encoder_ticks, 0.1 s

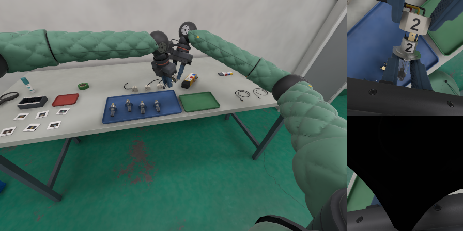R joints 76 43 -63 90 -75 102 105, 814 -216 148, -25 36 -90, 82 57 0, 34. L joints 100 16 -97 95 93 -72 24, 778 -165 129, 14 -19 -97, -82 -57 -1, 19. Torso joints 537. Camera 145 -25 502, 71 -19 -68, -26 -97 0
2918,2540,1328,3077,1197,3203,3237,34,3190,2230,942,3125,3107,1229,2318,19,537

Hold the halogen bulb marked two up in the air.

2916,2540,1328,3082,1197,3201,3240,24,3190,2230,942,3125,3107,1229,2318,0,537
